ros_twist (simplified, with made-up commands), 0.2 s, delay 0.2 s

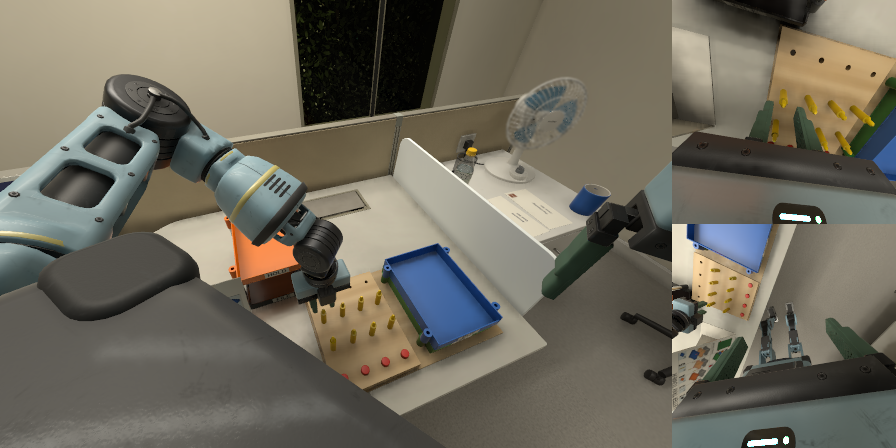R 346 -116 455, 0 0 -100, 0 -100 0, 110. L 368 230 109, 1 1 -100, 79 -61 1, 30. Base. Head 32 44. Camera 129 44 658, 61 38 -69, 53 -85 0

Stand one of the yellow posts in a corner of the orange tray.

right_twist: {linear: {x: 0.000, y: 0.000, z: 0.000}, angular: {x: 0.00, y: 0.00, z: 0.00}}
right_gripper: {position: 0.110}
left_twist: {linear: {x: -0.006, y: -0.005, z: -0.112}, angular: {x: 0.00, y: 0.00, z: 0.00}}
left_gripper: {position: 0.030}
cmd_vel: {linear: {x: 0.000, y: 0.000}, angular: {z: 0.00}}
head: {pan: 0.00, tilt: 0.00}
